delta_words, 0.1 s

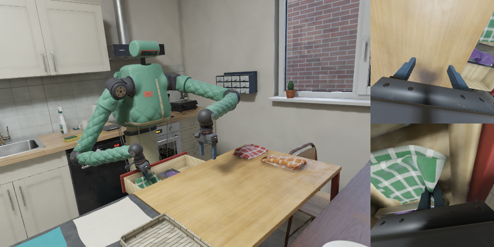R -294 652 1359, 20 97 13, -63 2 78, 9. L 84 457 1175, 0 100 0, -63 0 78, 80. Base. Camera 707, -2 23 97, 100 8 0

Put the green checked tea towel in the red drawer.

R left 4 away 5 tipaway 0 open 6 L right 0 B500500500
